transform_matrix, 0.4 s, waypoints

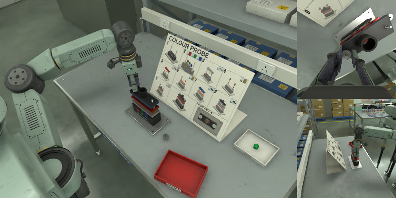R 659 211 159, 0 0 -100, -60 -80 0, 23. Base. Camera 267 -413 820, 41 56 -72, 73 -67 -11
matrix: 0.800 -0.600 0.004 0.659 -0.600 -0.800 -0.004 0.211 0.005 0.001 -1.000 0.159; gripper: 0.023
base: 0.000 0.000 0.000

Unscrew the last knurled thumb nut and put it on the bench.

matrix: 0.760 -0.649 0.003 0.658 -0.649 -0.760 -0.001 0.212 0.003 -0.002 -1.000 0.159; gripper: 0.035
